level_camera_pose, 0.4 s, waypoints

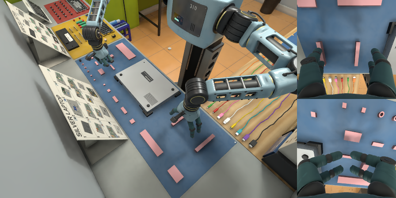R -275 693 710, 6 100 7, -74 0 67, 14, tips 19 -15 109, 19 15 110, -19 15 109, -19 -15 109. L 144 639 298, 0 100 -1, -59 0 81, 112, tips 19 66 131, 19 -66 131, -19 -66 131, -19 66 131. Base. Camera 750, -2 84 55, 100 2 0
R431673428506600507426500567014t500500500i500500500m500500500r500500500 L536660324500600499441500581112t500500500i500500500m500500500r500500500 B500500500

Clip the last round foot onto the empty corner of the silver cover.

R391674450505599512410500543014 L536660325r500499500
